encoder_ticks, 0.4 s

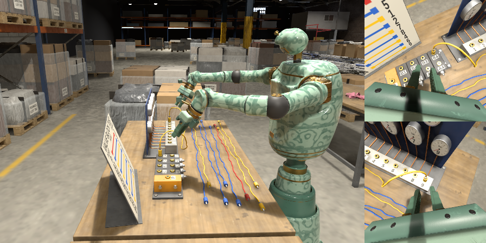R joints 82 58 -75 73 104 -66 -10, 640 -412 175, 53 19 -83, 60 -78 20, 24. L joints 90 43 -85 81 91 -67 21, 665 238 193, 54 -19 -82, -57 -79 -20, 24. Torso joints 358. Base. Camera 688 1447 610, -4 -96 -28, -100 4 1
2982,2708,1189,2875,3235,1294,1931,24,3074,2533,1079,2966,3087,1284,2283,24,358,0,0,2048

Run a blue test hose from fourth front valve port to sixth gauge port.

3062,2710,1151,2928,3264,1065,1953,24,3121,2571,1062,2943,3227,1093,2131,24,358,0,0,2048
